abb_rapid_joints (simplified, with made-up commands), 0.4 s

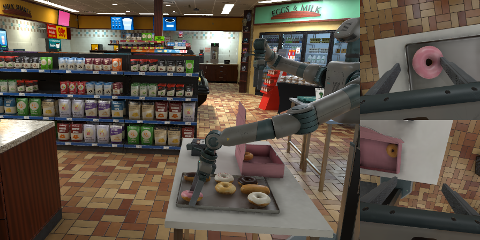R joints 108 65 -79 123 -68 108 -117, 447 -344 415, 0 0 -100, 0 -100 0, 128. L joints 73 35 -90 44 84 -56 11, 831 433 38, 31 0 -95, -1 -100 0, 115. Torso joints 777. Base. Camera 830 1578 630, 5 -97 -23, -100 -6 2
T_ROB_R: MoveAbsJ [107.6,64.6,-79.2,123.5,-68.3,107.6,-117.0], v10, fine, tool0;
T_ROB_R: g_MoveTo 128.0;
T_ROB_L: MoveAbsJ [73.1,34.7,-89.8,44.0,83.7,-55.7,10.8], v10, fine, tool0;
T_ROB_L: g_MoveTo 114.5;
Set_torso [776.6];
Set_base [0.0,0.0,0.0];

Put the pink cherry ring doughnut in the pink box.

T_ROB_L: MoveAbsJ [73.9,34.2,-92.4,48.3,82.0,-55.3,16.8], v80, fine, tool0;
Set_base [0.1,0.0,0.0];
